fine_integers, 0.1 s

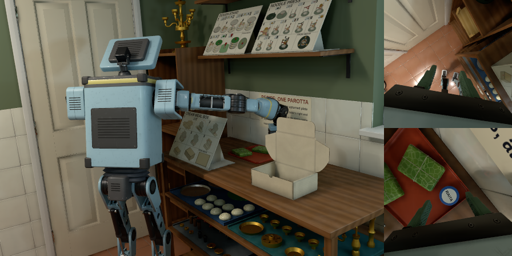R 383 -759 78, 21 7 -97, 32 -95 0, 83. L 334 168 207, 25 0 -97, 0 -100 0, 55. Base. Camera -1717 -836 650, 94 27 -21, 26 -96 -7
38262,-75897,7794,-30434,-5009,-3446,8258,33386,16848,20654,31145,28,3976,5511,0,0,0

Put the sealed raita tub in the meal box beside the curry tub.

38260,-76096,4393,-30447,-5003,-3464,8258,33423,16831,20666,31148,30,3978,5511,1,2,-2
